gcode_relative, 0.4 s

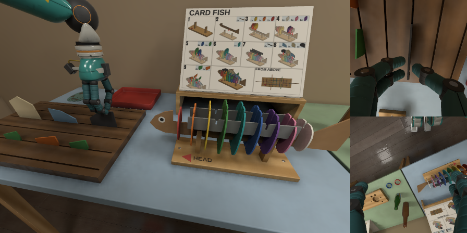R 316 -196 485, 0 0 -100, 0 100 0, 126, tips 0 -75 146, 12 74 147, -12 74 147. L 399 438 71, -6 -3 -100, 93 37 -6, 10, tips 0 14 145, 12 -13 147, -12 -13 146. Base. Head 32 32. Camera 184 47 282, 72 44 -53, 52 -85 0

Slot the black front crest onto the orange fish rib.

T2 G91 G1 X0.0 Y0.1 Z-10.4 A0.0 B0.0 C0.0 S10.0
